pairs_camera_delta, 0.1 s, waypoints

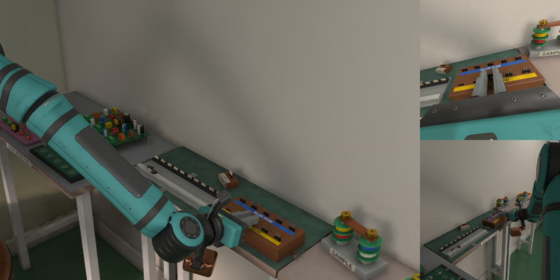R 92 179 1181, 70 -6 71, 69 34 -64, 14. Base. Camera 764, 1 -89 -46

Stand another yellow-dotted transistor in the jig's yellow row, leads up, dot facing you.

position x=+2 y=+5 z=+3 rotation rx=-0.2 ry=-0.2 rz=+0.2 grip=-4 | base forward=+0 left=+0 turn_left=+0.0
